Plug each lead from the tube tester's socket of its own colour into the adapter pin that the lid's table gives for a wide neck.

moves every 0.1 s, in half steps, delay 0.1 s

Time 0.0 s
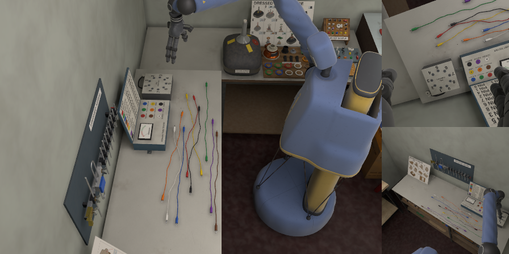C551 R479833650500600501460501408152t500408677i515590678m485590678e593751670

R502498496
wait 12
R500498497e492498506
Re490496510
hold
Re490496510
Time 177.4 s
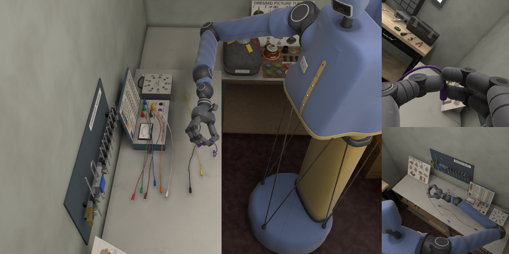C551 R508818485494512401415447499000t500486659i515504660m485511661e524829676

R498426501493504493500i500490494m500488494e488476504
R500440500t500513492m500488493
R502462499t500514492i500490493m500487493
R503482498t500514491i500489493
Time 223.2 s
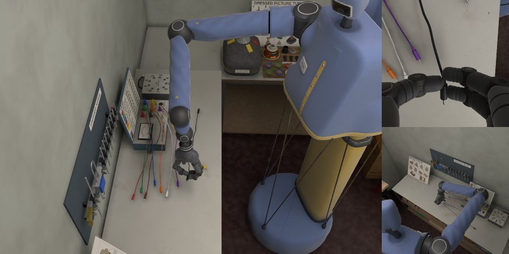C551 R494898497507597478593486466000t500486659i515504660m485512661e487781619

R493434500474552477500
R494438502474552474500
R496438501473550472500e531532596
R494440502472550471500e533528592
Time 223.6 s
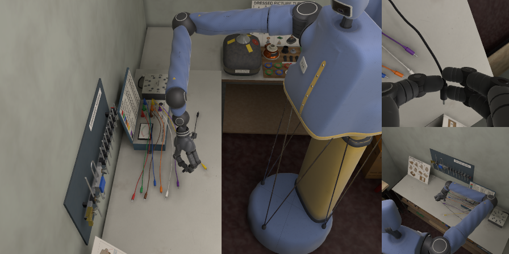C551 R492884497510590457570463439000t500486659i515504660m485512661e491786640

R494440502474548470500e537536587
R494442502472548468500e540538580
R494442499473546465500
R496442501473544465500
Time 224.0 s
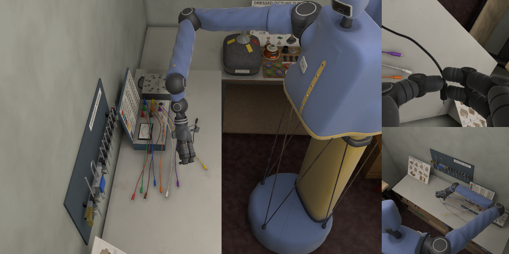C551 R490871497509578438534439429000t500486659i515504660m485512661e498792657

R496442501472544464500
R494442499471542462500
R494440499471540462500
R494438499469538460500
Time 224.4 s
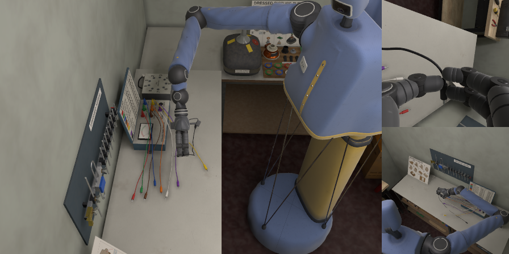C551 R488858497505562422493422438000t500486659i515504660m485512661e507800671

R496438498467536460500e546538551
R496438498465534458500
R496434498465532458500
R496430498465530458500
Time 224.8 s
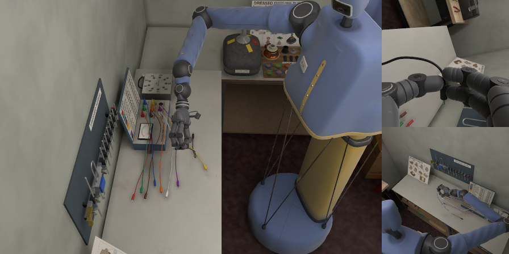C551 R486844496497543410455419463000t500486659i515504660m485512661e515807680

R495428496464528457500
R495424496463524455500e535538522
R495418496462522456500e530534515
R495412496465518461500
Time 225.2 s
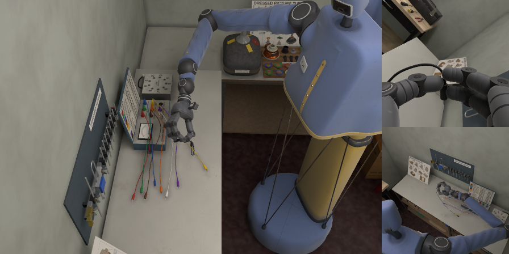C551 R484828496488522403426433494000t500486659i515504660m485512661e522815685

R497412495470512468500
R498416494481506479500
R501424494
R500438497e488476504
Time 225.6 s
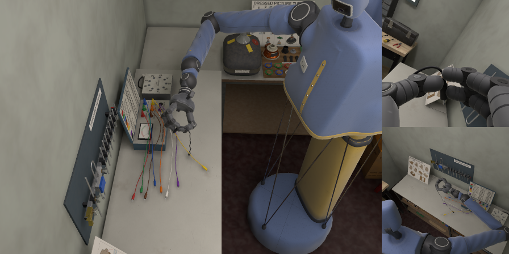C551 R482810496482506402412453513000t500486659i515504660m485512661e525818686

R500458497e491478504
R503480498498500501500e498490504
R503492498
hold
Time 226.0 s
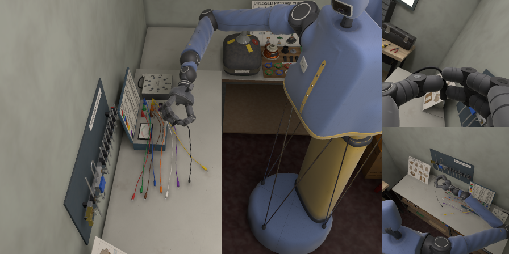C551 R482801496482505402412454514000t500486659i515504660m485512661e522814685

hold
hold
hold
R505498497
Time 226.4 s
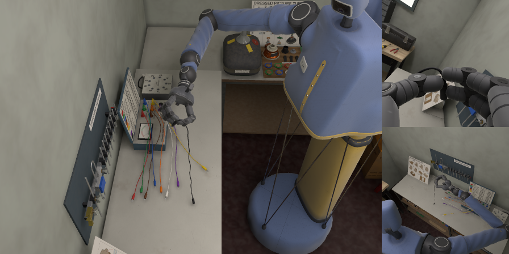C551 R482801496482504402412454514000t500486659i515504660m485512661e522814685

hold
R505498497
hold
hold
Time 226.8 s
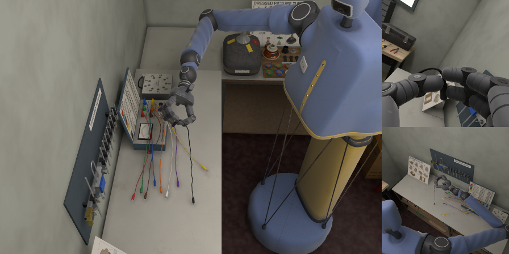C551 R482801496482504402412454514000t500486659i515504660m485512661e522815685

hold
hold
R503484498501502502500
R504470499
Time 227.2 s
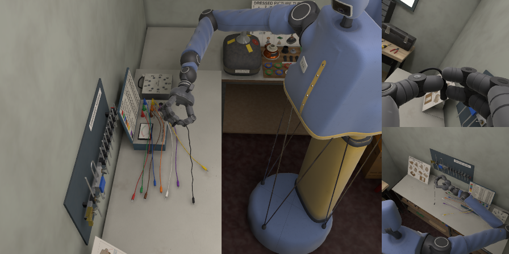C551 R482801496482504402412454514000t500486659i515504660m485512661e522815685

R506458501503500500500
R507456503
R509466506
R513482508500498500500
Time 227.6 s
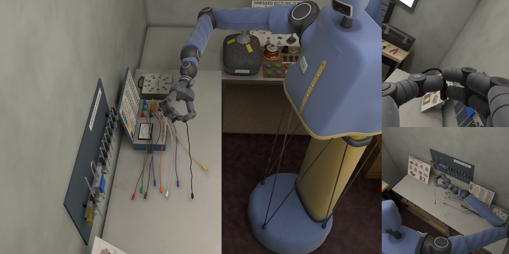C551 R482793496481505402413453514000t500486659i515504660m485512661e521811685

R514492510
R515496511500496500500
R515498511
R515498511501496502500
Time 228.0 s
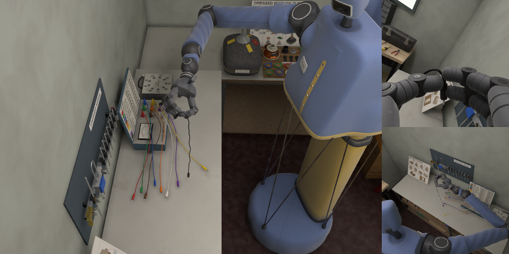C551 R485791499483505402412453513000t500486659i515504660m485512661e522809688

R514498510
R514496510500498500500
R515496511500498500500
R515496511500496500500
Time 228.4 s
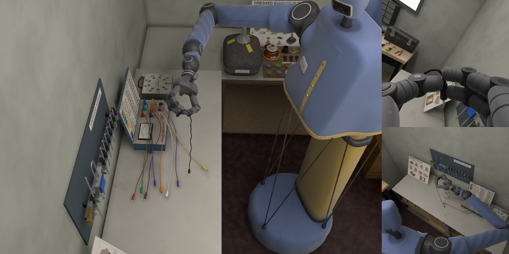C551 R487791501485506401412453511000t500486659i515504660m485512661e524808691

R515498511
R514500512
R508508521499498498500e524492530
R499520533497500495500e533494540
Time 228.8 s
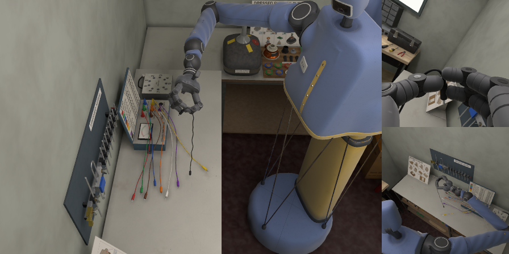C551 R490792504486506401412453509000t500486659i515504660m485512661e526807694

R491540550496504491500
R486554564494508487500
R480564578491512484500
R476572588492514481500
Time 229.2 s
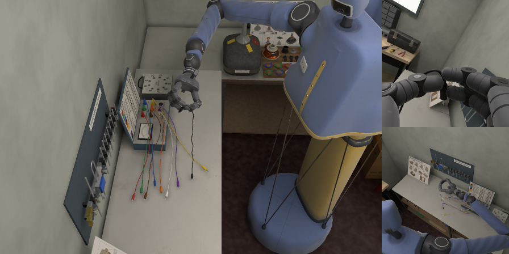C551 R488799515484503401410459513000t500486659i515504660m485512661e535807703

R476574591492514481500e578490565
R476574588489516481500e573486558
R475572586489518481500
R475572589492518481500
